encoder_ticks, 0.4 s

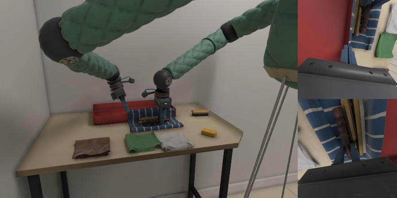R joints 74 23 -113 101 63 -68 24, 653 16 28, 8 -4 -100, 89 -44 9, 19. L joints 66 32 -90 78 96 -80 -75, 784 130 65, -36 -19 -91, -84 49 23, 1. Torso joints 865. Base. Camera -55 697 417, 73 -62 -28, -65 -76 0
2891,2308,767,3197,2761,1277,2322,19,2796,2414,1023,2933,3135,1138,1193,1,865,0,0,2048

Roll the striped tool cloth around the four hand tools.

2899,2312,774,3203,2771,1268,2318,10,2796,2414,1023,2933,3136,1138,1193,0,865,0,0,2048
